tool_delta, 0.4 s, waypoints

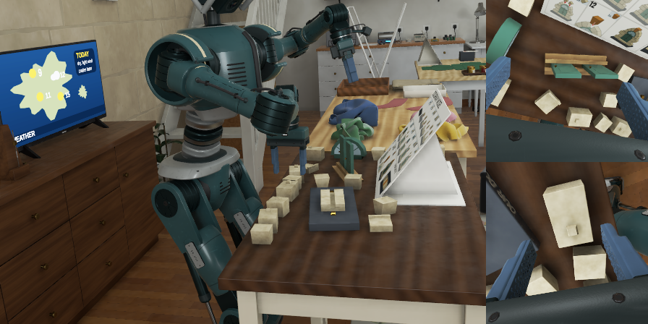R 99 440 1526, 0 100 0, -92 0 39, 68. L 333 232 1798, 20 96 -17, -10 -15 -98, 110. Base. Camera 522, -2 26 97, 100 7 0

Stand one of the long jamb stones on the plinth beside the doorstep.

R493507500500500500500 L500501500
